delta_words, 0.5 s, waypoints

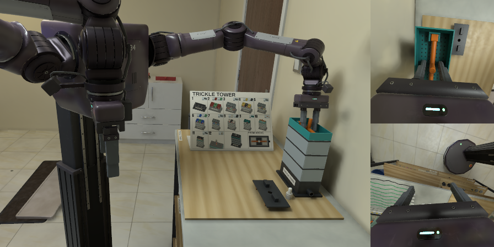R -138 250 484, 0 100 0, -38 0 92, 94. L 475 335 957, 1 98 -22, -100 0 -6, 32. Base. Camera 584, 2 34 94, 100 -5 0

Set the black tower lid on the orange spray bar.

R right 0 L up 31 away 1 tipaway 0 open 3 B500500500
